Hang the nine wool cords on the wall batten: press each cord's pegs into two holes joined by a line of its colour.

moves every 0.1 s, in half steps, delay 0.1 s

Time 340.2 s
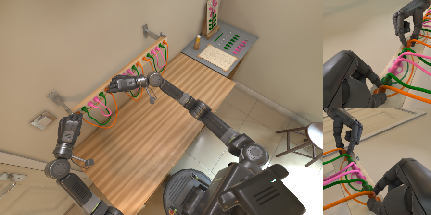C562 R433657358412547506457426449001t517535624i516557625m507545563r490543556l478542551e546693349 L405657324479550584460574446002t514466624i517444626m507455562r490457556l478458551e443693223

hold
hold
hold
R495504507t501521492i504479491m500500499 L492502506t504477491i504523489
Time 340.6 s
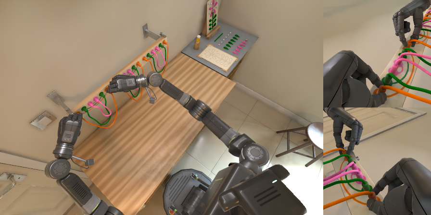C562 R433657358412547507457426449001t517535624i516557625m507545563r490543556l478542551e546693349 L405657324479550584460574446002t514466624i517444626m507455562r490457556l478458551e443693223

R497502506t500509497i501491497m500500499 L496500505t501490497i501510496
R499502503t500499500i500501500m500500501e508496507 L496500502t500501500i500499500
R502500499t500499500i500501500m500500501 L500500500
R512500489t500498500i500501500 L511498490t500502500i501499500
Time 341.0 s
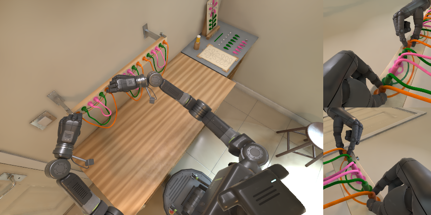C562 R433657358412547507457426449002t517534624i516558625m507545563r490543556l478542551e547693349 L405657324479550584460574446003t515467624i516443626m507455562r490457556l478458551e442693223

R526496477t500498500i500501500 L526496477t500502500i500499500
R542496464t500497500i500502500 L540496464t500504500i500496500m500500501
R550498463t500498500 L545498456i498493499m500500502r500500503l500500503e497526454
R542508476i499503500m500500502r500498504l500499503 L531510464501502502500t501501500i499495499m500501507r500502506l501502505e499524462
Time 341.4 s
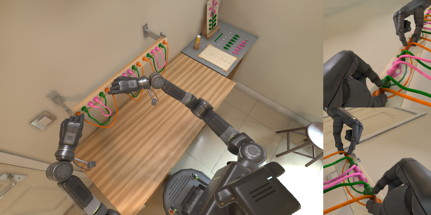C562 R437658355412547507456426450006t517532624i516560625m507545564r490543556l478542551e552695352 L408657321478550584460574446007t514470624i517441626m507455563r490457556l478458551e442697218

R527516495t499500500m500499507 L509518475504504503500t501499500m500501504r500501504l501503505
R509518509499498498500t499500500m500500505r500498507l501498506 L493520490504506503500m499501507r500502506l501502504
R498512514m500500503l501499504 L487514500504506503500i500501500m499499504l500500503
R490506516m500499504l500500503 L484506508t500499500r500502503l500500502
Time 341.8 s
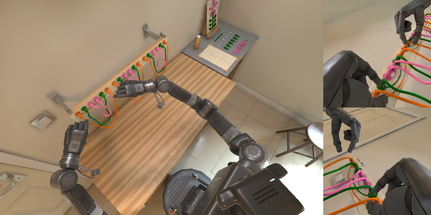C562 R443660353412547507456426449008t516530624i515563626m507544569r490541560l478540554e557698353 L411660316479548585458574448010t515471624i516436625m507456568r490459562l479461556e442701213

R487500514500498500500r500500502l500500502 L486500512m500500502r500500502l500500502
R486496512m499499504r500500502 L487496514m500500502
R486496512r500500502 L486496512
R490496512m500501502r500500502l501500501 L488496511m500500502
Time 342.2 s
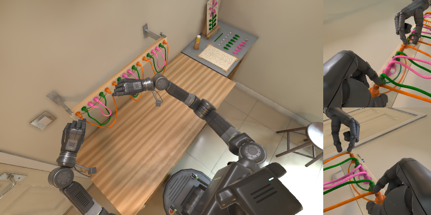C562 R440661356412548505457426449008t516530624i515563626m507543573r490541564l478540558e554697352 L408661318480547586457574449009t515470624i516436625m506456572r490460565l478461559e443700216

R490496512 L488496508
R488498515i499503500 L483498511i499498501m500501501
R482502518i499504501l500499501 L480504513i498497501
R480504522i498507501 L476506515i498495501
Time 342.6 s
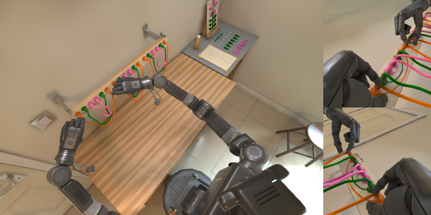C562 R439660357412547505457426449006t516530624i516559624m507544574r490541566l479540559e552696351 L407660319481547586456574450007t515470624i517440624m506456574r490459566l478461559e443698219

R478508523i498508502 L471508517i497494502
R479510524i497510503 L471508517i497493502
R479510524i497512503 L471508517i496491502
Ri497513503 Li496489503
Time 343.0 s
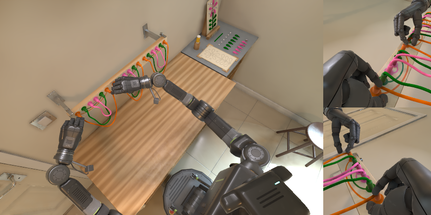C562 R438660358412547505458426448005t516530624i517557623m507544574r490541566l479539560e549695350 L406660320482547586455574450005t515470624i517443624m506457574r490459566l478461559e443697221

Ri496514503 Li495487503
Ri496515504 Li495486503
Ri496517504 Li494484503
Ri495518504 Li494483503
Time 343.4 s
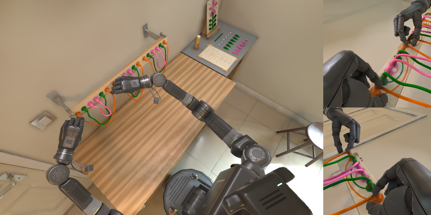C562 R438660358412547504458426448005t516530624i517558623m507544574r490541566l479539560e549695350 L406660320482547587455574450005t515470624i517443624m506457574r490459566l478461559e443696222

Ri496515502 Li493482503
Li493481503
Ri495516502 Li493480503
Li492478503
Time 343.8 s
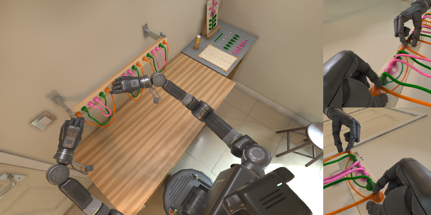C562 R438661358412547504458426448007t516530624i516562625m507544574r490541566l479539560e548695350 L406660320482547587455574451005t515470624i516443624m506457574r490459566l478461559e443696222

hold
Li493482502
Ri494517501 Li493482502
Li493481502
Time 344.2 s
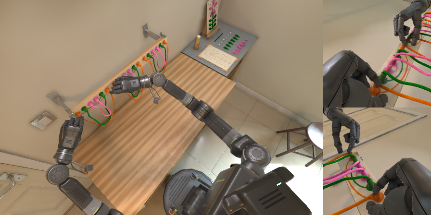C562 R438661358412547504458426448007t516530624i516562625m507544574r490541566l479539560e549695350 L406661320482547586455574450008t515470624i515438625m506457574r490459566l478461559e443696222

hold
Ri494518502 Li493481501
R486504516 L480502513
R503502501 L497500499
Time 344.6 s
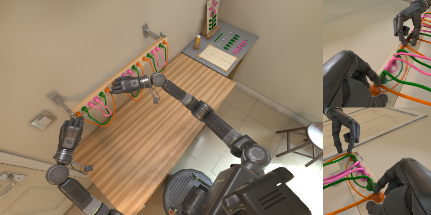C562 R437661358412547504458426448008t516530624i515562625m507544575r490541566l479539560e548695350 L405661320482547586455574450008t515470624i515437626m506457574r490459566l478461559e443696222

R516498487 L514496488
R516494483 L517496485
R509490482 L513494491i494488499
R503494492i500491499 L504494495i501510499
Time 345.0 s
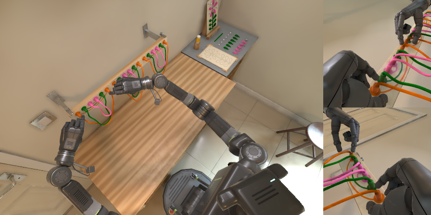C562 R439661357412548506457426449015t516530624i513578627m507544575r490541566l479539560e553697352 L407661319480547586456574449016t515470624i513421627m506457574r490459566l478461559e443699218

R498494501i502485498 L498494501i502516498
R495496507i502486498 L495494507i502515499
R492500511i501492499 L491498509i501509499
R490502512 L489500510
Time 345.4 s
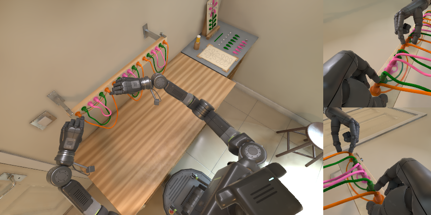C562 R438660357412548506457426449010t516530624i515567626m507544574r490541566l479539560e552697351 L406660319480547586457574449011t515470624i514432626m506457574r490459566l478461559e443699218

R489504513 L485504510i500504499
R484506517 L480506513
R482508521 L474508516
R481510524i499500500 L473510514i499502500
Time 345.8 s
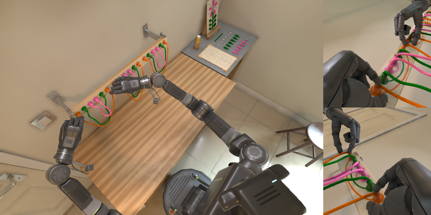C562 R437660358412547505457426448008t516530624i516563625m507544574r490541566l479539560e550696350 L406660321481547586456575450008t515470624i516437625m506457574r490459566l478461559e443697221

L472512515i499501500
R481512524
Li498500500
Ri498502500
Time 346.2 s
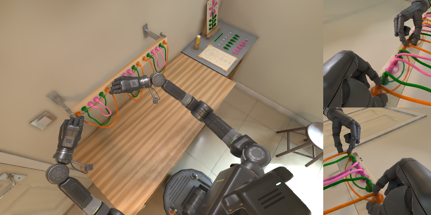C562 R437660358412547504458426448007t516530624i516561625m507544574r490541566l479539560e548695349 L405660321482546587455574451007t515470624i517438625m506457574r490459566l478461559e443696223

Ri498503501 Li497499501
Ri497503501
Ri497504501 Li497498501
R484512522i497504501 L472512512i497498501
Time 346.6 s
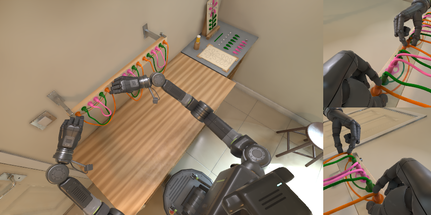C562 R437660358412547504458426448007t516531624i516561625m507544574r490541566l479539560e547695349 L406660321482546587455575451007t515470624i516438625m506457574r490459566l478461559e443696223

R497506508e524504512 L490506503i496497501
R515500490i497505502e541510519 L511500490
R525496478e544510520 L524496481
R529496474 L530496475
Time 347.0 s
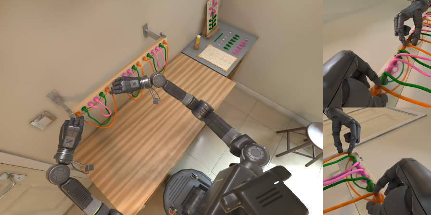C562 R438660357412547505457426448008t516530624i515564625m507544574r490541566l479539560e551696351 L406660320481547586456574450008t515470624i515437626m506457574r490459566l478461559e443698220

R528496476 L530498475e497514468
R527496482i500498499 L521498476i500501499
R519496488i500497499
hold
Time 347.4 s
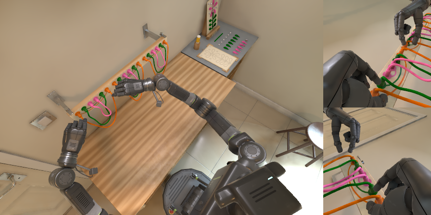C562 R442660354412548506456426449009t516531624i515566626m507544574r490541566l479539560e557697353 L410660316480547586457574449009t515470624i515436626m506457574r490459566l478461559e442701214

hold
hold
hold
hold
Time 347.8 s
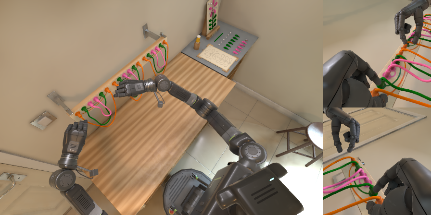C562 R443660354412548506456426449008t516530624i515564626m507544574r490541566l479539560e557698353 L410660316480547586457574449008t515470624i515437625m506457574r490459566l478461559e442701213

hold
hold
hold
hold
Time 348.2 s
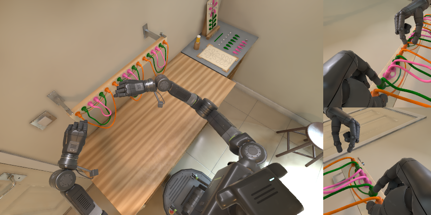C562 R443660353412548506456426449008t516530624i515564626m507544574r490541566l479539560e557698353 L411660316480547586457574449008t515470624i515437625m506457574r490459566l478461559e442701213

hold
hold
hold
hold
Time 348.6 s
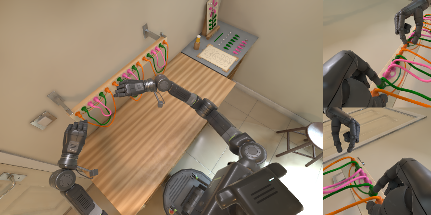C562 R443660353412548506456426449008t516530624i515564626m507544574r490541566l479539560e557698353 L411660316480547586457574449008t515470624i515437625m506457574r490459566l478461559e442701213

L502498504
L497498508
L493498513
L490498512
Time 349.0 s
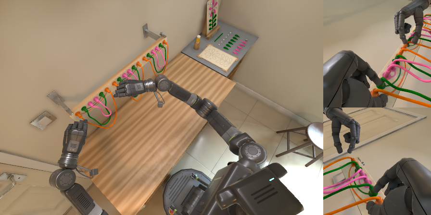C562 R443660353412548506456426449008t516530624i515564626m507544574r490541566l479539560e557698353 L410660317480547586457574449008t515470624i515437625m506457574r490459566l478461559e443701214

L488498511
L486498512
L487498509
L488496504
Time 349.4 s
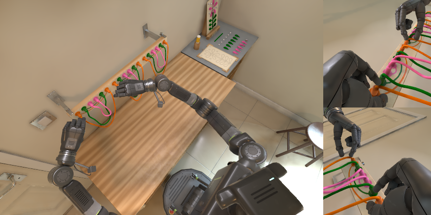C562 R443660353412548506456426449008t516530624i515564626m507544574r490541566l479539560e557698353 L407660319480547586457574449008t515470624i515437625m506457574r490459566l478461559e443699217

L488498502
L485500506
L481502507
L478504509
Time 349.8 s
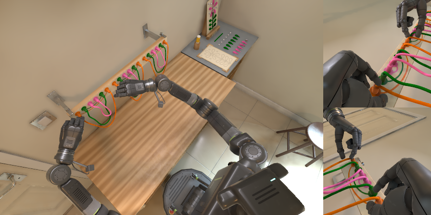C562 R444660353412547506457426449008t516530624i515564626m507544574r490541566l479539560e557698353 L406660320481547586456574450007t515470624i516438625m506457574r490459566l478461559e443698219

L478502509i498497501
R496500500 L477504508i498495502
Li497494502
Li497493502
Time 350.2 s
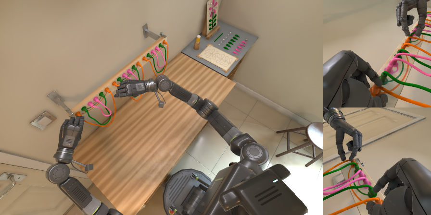C562 R444660353412547506457426449008t516530624i515564626m507544574r490541566l479539560e557698353 L406660321482547586455574450006t515470624i517441624m506457574r490459566l478461559e443696221

Li496492502
Li496491502
Li495490502
hold
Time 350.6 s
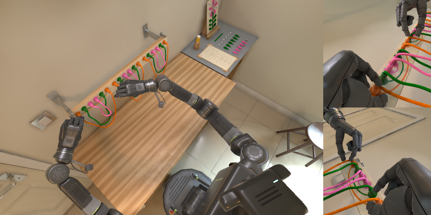C562 R444660353412547506457426449008t516530624i515564626m507544574r490541566l479539560e557698353 L406660321482547586455574450006t515470624i517440625m506457574r490459566l478461559e443696221

Li495489502
L484504504i494489502
L501502493i494488502
L517500485i494488502
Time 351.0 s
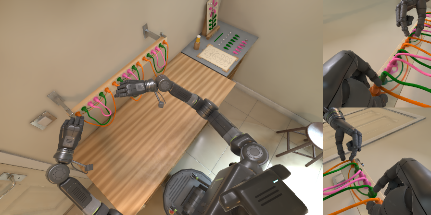C562 R444660353412547506457426449008t516530624i515564626m507544574r490541566l479539560e557698353 L406660321482547586455574450007t515470624i516439625m506457574r490459566l478461559e443697221

L525498478i495490501
L527496479
L523494479i500505499
L518494482i501508498
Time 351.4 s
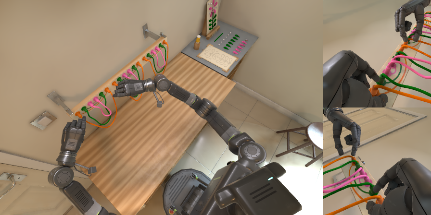C562 R442661354412548506456426449008t516530624i515564626m507544574r490541566l479539560e557698353 L409661318480547586457574449013t515470624i514427627m506457574r490459566l478461559e443701215

Li501508498
hold
hold
Li500501500
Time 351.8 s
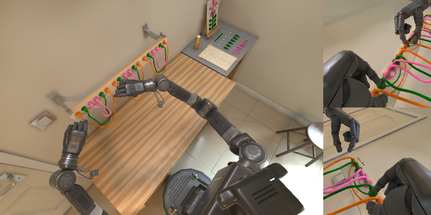C562 R443660353412548506456426449008t516530624i515564626m507544574r490541566l479539560e557698353 L411660316480547586457574449009t515470624i515435625m506457574r490459566l478461559e443702213

hold
L504496498
hold
hold
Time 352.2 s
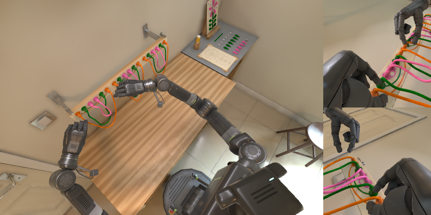C562 R443660353412548506456426449008t516530624i515564626m507544574r490541566l479539560e557698353 L411660316480547586457574449009t515470624i515436625m506457574r490459566l478461559e443702213

hold
hold
hold
hold
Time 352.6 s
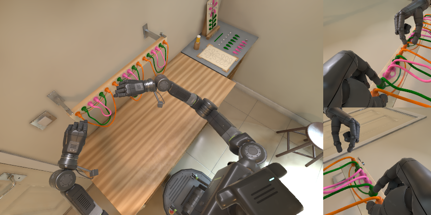C562 R443660353412548506456426449008t516530624i515564626m507544574r490541566l479539560e557698353 L411660316480547586457574449009t515470624i515436625m506457574r490459566l478461559e443702213

hold
hold
L498498501
L493498504
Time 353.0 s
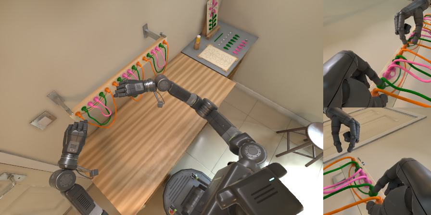C562 R443660353412548506456426449008t516530624i515564626m507544574r490541566l479539560e557698353 L411660316480547586457574449009t515470624i515436625m506457574r490459566l478461559e443702213

L490496507
L488496511
L487496514
L487498514
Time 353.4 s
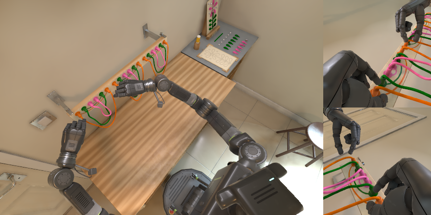C562 R443660353412548506456426449008t516530624i515564626m507544574r490541566l479539560e557698353 L408660317480547586457574449009t515470624i515436625m506457574r490459566l478461559e443700216

L489498510
L492498506
L490500507
L485502510
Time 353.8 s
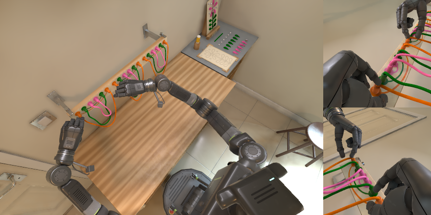C562 R443660353412548506457426449008t516530624i515564626m507544574r490541566l479539560e557698353 L406660320481547586456574449008t515470624i516437625m506457574r490459566l478461559e443698218

L481504512i499498501
L477506512
L477506512i498496502
L476506510i497494502
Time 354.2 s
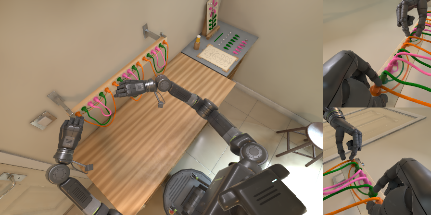C562 R444660353412547506457426449008t516530624i515564626m507544574r490541566l479539560e557698353 L405660321481547586456574450006t515470624i517440624m506457574r490459566l478461559e443697221

Li497493502
Li496491502
hold
Li495490502
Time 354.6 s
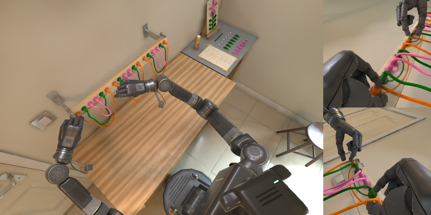C562 R444660353412547506457426449008t516530624i515564626m507544574r490541566l479539560e557698353 L405660321482547586455574450006t515470624i517441624m506457574r490459566l478461559e443696222

Li495489502
Li494488502
hold
R496502502t499494500i500505499 L482504509t500505500i494481502
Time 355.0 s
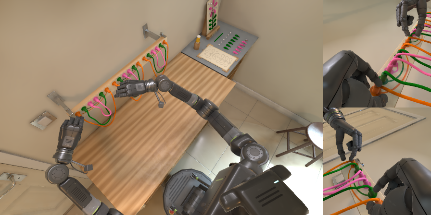C562 R444660353412547506457426449008t516530624i515564626m507544574r490541566l479539560e557698353 L405660321482547586455574450006t515470624i516441624m506457574r490459566l478461559e443696222

R500498500 L495498503t500506500i493478501
R512498492i500505500 L507496492i493477501
R526500477 L520498478t500503500i494479500e495520460
R550502463t500499500 L535502459i496486500
